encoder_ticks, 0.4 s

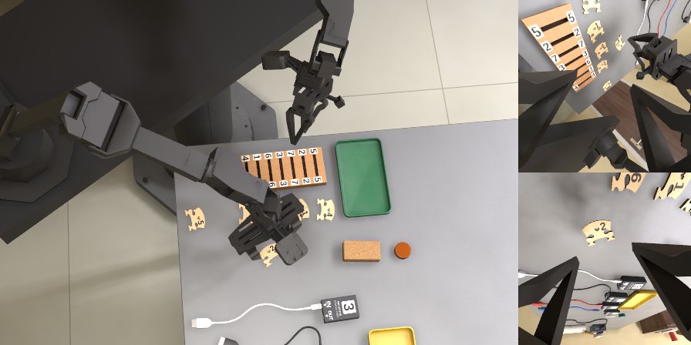R joints 34 37 77 -11 53 42, 534 -191 64, 27 1 -96, 5 100 2, 66. L joints 53 27 85 16 27 -114, 406 -27 159, 31 -61 -73, 30 -67 68, 66. Camera 847 -496 1688, -26 22 -94, 63 78 1
2430,2471,2924,1927,2649,2526,66,2648,2357,3011,2232,2350,751,66

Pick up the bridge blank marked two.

2430,2471,2924,1927,2649,2526,66,2656,2401,2940,2187,2379,549,66
